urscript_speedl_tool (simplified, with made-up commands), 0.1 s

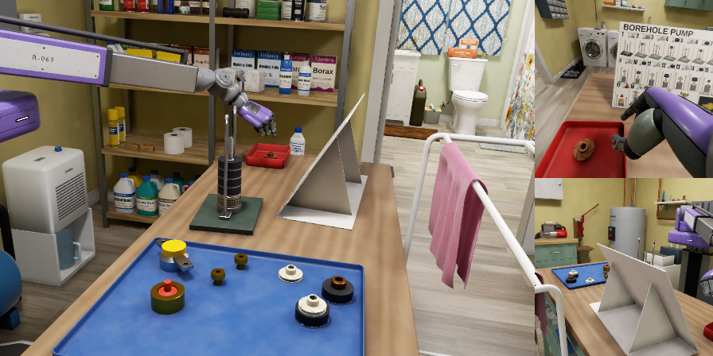R 20 386 1489, 27 85 46, 87 0 -50, 13, tips 15 25 122, 15 70 123, 6 36 86, -9 31 79, -18 32 70. Base. Camera 503, 2 34 94, 100 -5 0

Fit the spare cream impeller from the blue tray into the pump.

speedl(in_tool([-0.103, 0.123, -0.178, -0.20, 0.01, 0.33]), a=5)
rq_move(219)
set_thumb([0.000, 0.000, 0.000])
set_index([0.000, 0.000, 0.000])
set_middle([0.000, 0.000, 0.000])
set_ring([0.000, 0.000, 0.000])
set_little([0.000, 0.000, 0.000])
set_base([0.000, 0.000, 0.00])
